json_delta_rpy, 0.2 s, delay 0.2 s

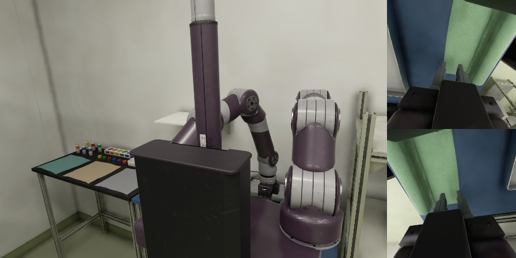R 425 -135 861, -2 1 -100, 100 0 -2, 28. L 428 6 861, -2 0 -100, -100 -1 2, 28. Base. Camera -503 -240 1480, 82 51 -27, 51 -86 -6

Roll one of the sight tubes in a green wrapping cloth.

{}
